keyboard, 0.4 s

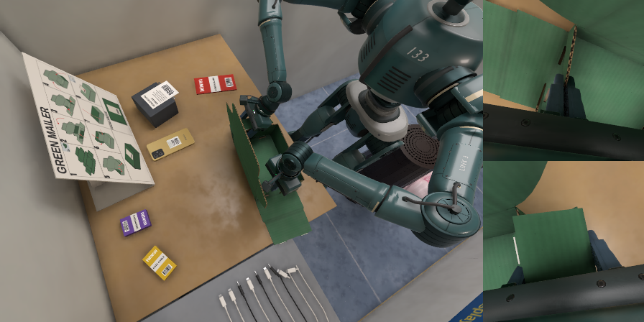R 55 731 453, -49 86 -14, -32 -3 95, 62. L 156 714 230, -10 99 -6, -47 1 88, 3. Base. Camera 766, 7 91 41, 100 -7 0

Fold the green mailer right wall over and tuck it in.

R> a38 w32 q5 x10 L> a16 f1 w36
